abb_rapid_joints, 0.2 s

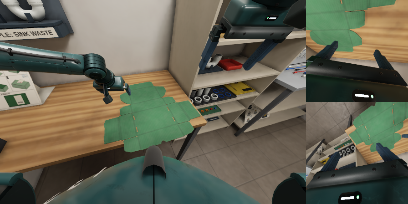R joints 124 49 -82 114 -66 106 -111, 371 -190 340, 22 1 -98, 0 100 1, 110. L joints 119 43 -124 115 76 -60 76, 507 183 128, 46 0 -89, -1 100 0, 110. Torso joints 309. Base. Head 0 45. Camera 110 0 459, 71 0 -71, 1 -100 0
T_ROB_R: MoveAbsJ [124.3,49.3,-82.1,113.6,-66.3,105.6,-111.3], vmax, fine, tool0;
T_ROB_R: g_MoveTo 110.0;
T_ROB_L: MoveAbsJ [118.9,42.6,-123.7,114.5,75.9,-60.2,75.9], vmax, fine, tool0;
T_ROB_L: g_MoveTo 110.0;
Set_torso [308.9];
Set_base [0.0,0.0,0.0];
Set_head [0.3,45.0];

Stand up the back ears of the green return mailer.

T_ROB_R: MoveAbsJ [119.2,48.0,-83.7,113.8,-71.8,100.8,-113.4], vmax, fine, tool0;
T_ROB_L: MoveAbsJ [117.4,41.4,-123.0,112.1,79.9,-60.7,75.3], vmax, fine, tool0;
Set_base [0.2,0.0,0.0];
